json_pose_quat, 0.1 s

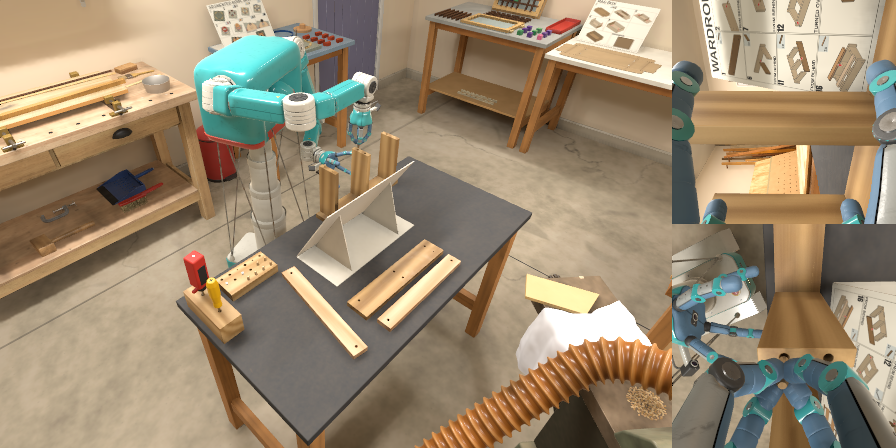R 458 -44 257, -4 -1 -100, 38 -93 0, 3, tips 0 -8 122, 7 0 122, 0 8 123, -9 0 123. L 406 -30 112, 94 -35 1, -24 -67 -71, 126, tips 0 73 123, 72 0 123, 0 -73 123, -72 0 123. Base. Camera 886 -1359 1033, -28 71 -65, 93 37 1
{"right": {"position": [0.458, -0.044, 0.257], "rotation": [0.003, 0.981, 0.192, -0.021], "gripper": 0.003, "thumb": [0.000, -0.008, 0.122], "index": [0.007, 0.000, 0.122], "middle": [0.000, 0.008, 0.123], "ring": [-0.009, 0.000, 0.123]}, "left": {"position": [0.406, -0.030, 0.112], "rotation": [0.150, -0.591, 0.380, -0.695], "gripper": 0.126, "thumb": [0.000, 0.073, 0.123], "index": [0.072, 0.000, 0.123], "middle": [0.000, -0.073, 0.123], "ring": [-0.072, 0.000, 0.123]}, "base": [0.000, 0.000, 0.000]}

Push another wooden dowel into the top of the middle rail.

{"right": {"position": [0.457, -0.046, 0.253], "gripper": 0.000, "thumb": [0.000, 0.000, 0.118], "index": [-0.004, -0.001, 0.116], "middle": [-0.001, -0.004, 0.116], "ring": [0.005, -0.001, 0.115]}, "left": {"position": [0.406, -0.031, 0.112], "thumb": [0.000, 0.073, 0.124], "index": [0.073, 0.000, 0.124], "ring": [-0.073, 0.000, 0.124]}}
